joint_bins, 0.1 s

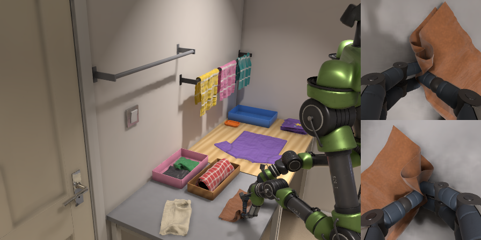R joints -34 -34 125 -2 -36 166, 341 -82 35, 34 0 -94, -69 -69 -25, 0, tips 0 -6 143, 12 6 145, -12 7 146. L joints -35 -33 125 -4 -36 168, 341 75 34, 34 0 -94, 68 -69 24, 0, tips 0 5 143, 12 -6 145, -12 -6 145. Torso joints 647. Base. Camera -6 1262 951, 46 -81 -37, -87 -50 1

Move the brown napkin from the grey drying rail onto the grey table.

127 128 128 127 128 130 0 128 128 128 128 128 128 128 128 128 127 128 128 126 128 130 0 128 128 128 128 128 128 128 128 128 128 128 128 128
